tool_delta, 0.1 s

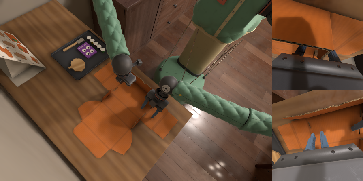R 34 783 420, 14 98 15, 73 0 -68, 18. L 160 849 278, -32 88 -35, 74 0 -67, 64. Base. Camera 866, 10 90 42, 99 -11 0

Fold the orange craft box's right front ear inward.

R526473488500482499492 L506500511500499500500 B500500500
